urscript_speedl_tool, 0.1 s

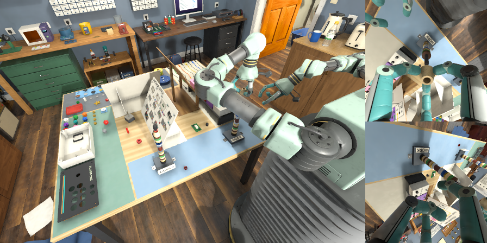R 420 599 754, -66 75 0, -75 -66 0, 50, tips 0 28 103, 31 17 147, -31 17 147. L 277 516 720, 0 100 0, 17 0 -98, 26, tips 0 23 132, 17 -10 132, -18 -9 132. Base. Camera 857, -4 70 71, 100 5 0

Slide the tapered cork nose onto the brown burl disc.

speedl(in_tool([0.000, 0.000, 0.000, 0.00, 0.00, 0.00]), a=5) # right
rq_move(166) # right
set_thumb([0.000, 0.000, 0.000]) # right
set_index([0.000, 0.000, 0.000]) # right
set_middle([0.000, 0.000, 0.000]) # right
speedl(in_tool([0.001, 0.002, 0.062, 0.03, -0.01, -0.04]), a=5) # left
rq_move(235) # left
set_thumb([0.000, 0.000, 0.000]) # left
set_index([0.000, 0.000, 0.000]) # left
set_middle([0.000, 0.000, 0.000]) # left
set_base([0.000, 0.000, 0.00])
